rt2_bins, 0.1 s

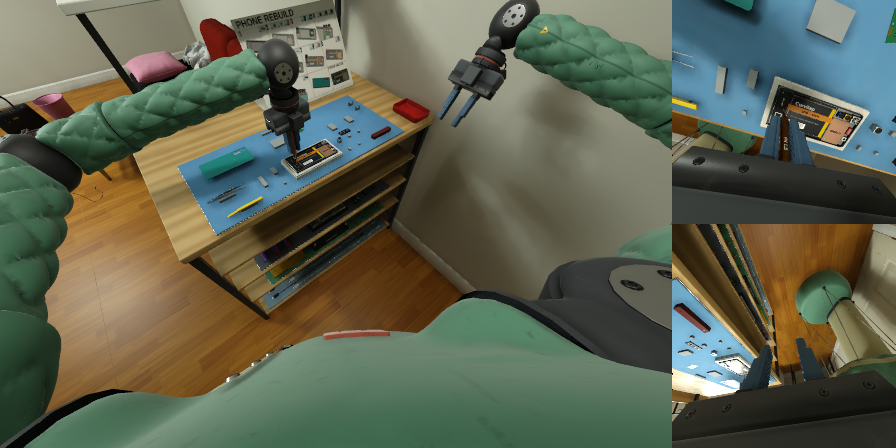R 614 -455 157, -20 46 -86, -91 -41 0, 34. L 690 -32 86, 0 0 -100, 51 -86 0, 12. Base. Camera 130 -22 506, 54 -13 -83, -24 -97 0

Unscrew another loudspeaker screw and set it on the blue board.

0 128 128 128 128 128 128 175 128 129 129 128 128 85 254 128 128 128
